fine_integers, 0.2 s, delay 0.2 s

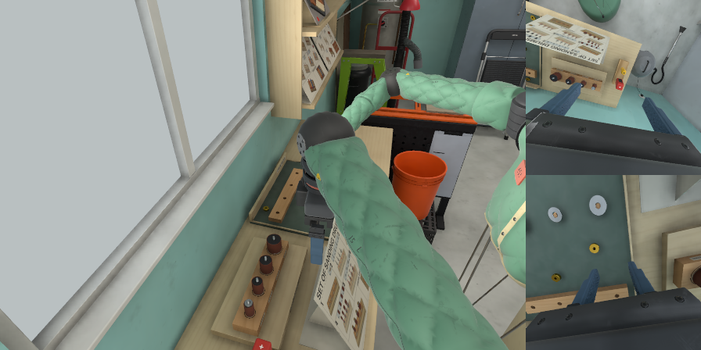R 715 -268 140, 1 0 -100, 5 100 0, 52. L 619 317 584, 0 0 -100, 0 100 0, 110. Base. Camera 581 770 1058, 25 -77 -59, -96 -26 -6
71471,-26833,14017,782,31339,13,5198,61873,31668,58400,12,-31396,-7,11000,0,0,0

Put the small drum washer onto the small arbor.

64955,-32689,9775,785,31365,-5,5198,61903,31634,58402,14,-31390,-3,11000,2,0,1
